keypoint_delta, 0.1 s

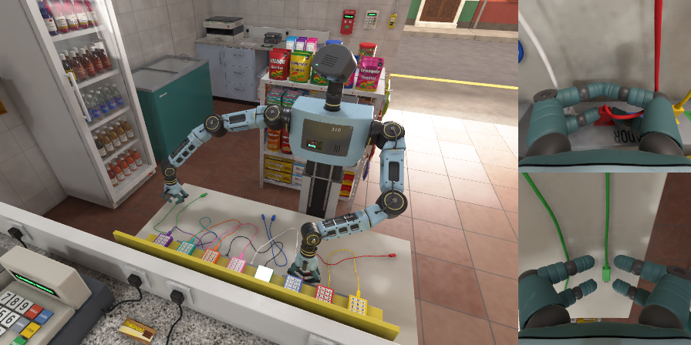R -430 994 1049, 0 100 0, -94 0 33, 21, tips 19 -19 109, 19 18 109, -19 18 109, -19 -18 109. L 176 997 605, -6 97 -24, 94 -3 -35, 0, tips 19 3 108, 19 -6 110, -19 -12 108, -19 13 108. Base. Camera 1013, 0 61 80, 100 0 0

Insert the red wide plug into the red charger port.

R499501499505499499497499502t500500500i500500500m500500500r500500500 L498501491503499499495500502t500484484i500524471m500521477r500478477 B500500500
